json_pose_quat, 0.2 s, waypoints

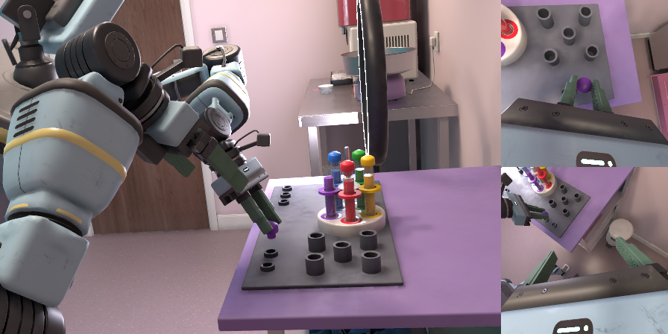R 429 -154 277, 39 47 -79, 77 -64 0, 110. L 445 138 91, 53 -17 -83, -30 -95 0, 27. Camera 641 -867 482, -21 94 -26, 98 19 -11
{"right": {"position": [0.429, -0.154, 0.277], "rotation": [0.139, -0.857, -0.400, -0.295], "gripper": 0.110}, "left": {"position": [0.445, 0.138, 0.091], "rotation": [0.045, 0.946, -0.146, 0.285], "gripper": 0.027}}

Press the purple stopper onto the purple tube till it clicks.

{"right": {"position": [0.428, -0.154, 0.278]}, "left": {"position": [0.460, 0.174, 0.127], "rotation": [0.039, 0.949, -0.126, 0.286], "gripper": 0.019}}
